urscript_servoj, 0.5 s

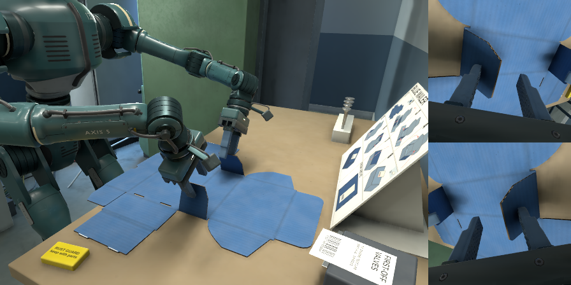R joints 65 27 -67 68 90 -74 33, 564 -88 872, 1 51 -86, 0 -86 -51, 50. L joints 68 28 -73 69 93 -71 34, 562 83 869, 1 -49 -87, 1 -87 49, 50. Torso joints 392. Base. Camera 856 -584 1210, -41 82 -39, 89 46 2
servoj([1.1273, 0.4769, -1.1619, 1.1934, 1.5743, -1.2850, 0.5703]) # right
rq_move(139) # right
servoj([1.1790, 0.4849, -1.2695, 1.2002, 1.6277, -1.2330, 0.5973]) # left
rq_move(140) # left
set_torso([0.392])
set_base([0.000, 0.000, 0.0000])

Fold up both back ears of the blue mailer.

servoj([1.0655, 0.4141, -1.1642, 1.1128, 1.6082, -1.1833, 0.4989]) # right
servoj([1.1002, 0.4178, -1.2459, 1.1222, 1.6405, -1.1456, 0.5267]) # left
set_base([0.000, 0.000, -0.0001])
